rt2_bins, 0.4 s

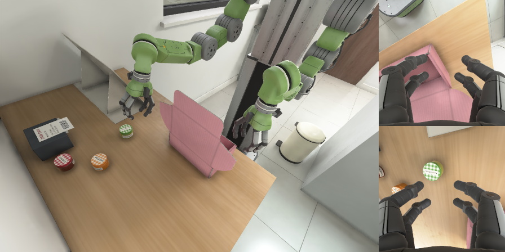R 669 -255 122, 23 -3 -97, -96 18 -23, 52, tips 18 -39 147, 18 29 145, -18 29 145, -18 -30 145. L 505 148 144, 10 0 -99, 53 85 5, 59, tips 18 42 147, 18 -33 146, -18 -33 146, -18 33 146. Base. Camera 981 202 619, -59 -37 -72, -63 77 11

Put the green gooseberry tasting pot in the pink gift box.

0 155 111 100 126 127 142 115 128 129 128 128 128 128 128 127 128 128 129 128 128 128 128 128 128 128 121 128 126 128 128 128 128 128 128 128 128 128 128 128 128 128
